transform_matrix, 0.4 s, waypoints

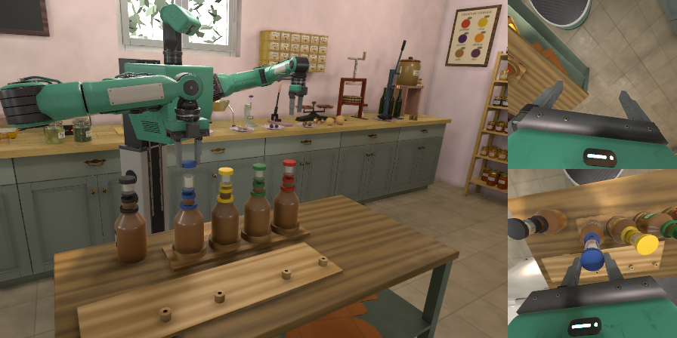R 391 -382 308, 0 0 -100, 55 83 0, 44. L 462 384 381, 0 0 -100, 0 100 0, 110. Base. Camera 929 -1141 578, -38 87 -30, 91 41 4
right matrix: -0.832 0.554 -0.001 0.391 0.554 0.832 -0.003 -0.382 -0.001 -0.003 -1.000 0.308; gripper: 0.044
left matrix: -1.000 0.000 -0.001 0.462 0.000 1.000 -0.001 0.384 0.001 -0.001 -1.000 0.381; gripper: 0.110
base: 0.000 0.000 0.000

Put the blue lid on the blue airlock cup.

right matrix: -0.832 0.555 0.001 0.391 0.555 0.832 -0.001 -0.383 -0.001 0.000 -1.000 0.303; gripper: 0.034
